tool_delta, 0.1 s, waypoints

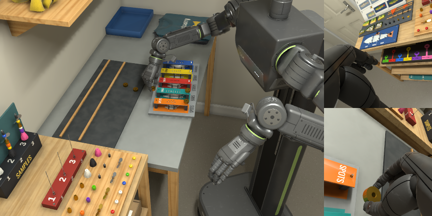R -66 1050 1305, 0 100 0, -54 0 -84, 11, tips 13 21 104, 13 53 105, 6 37 53, -9 35 47, -18 34 43. L 158 770 604, 0 100 0, 90 0 43, 81, tips 13 10 103, 18 -89 104, 3 -90 105, -11 -90 102, -24 -88 86. Base. Camera 1963, -1 67 74, 100 2 0

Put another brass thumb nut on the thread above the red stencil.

R519466500500501462489t501512496i502487496m500500500r501499500l500500500 L499500500500500500500 B500501500
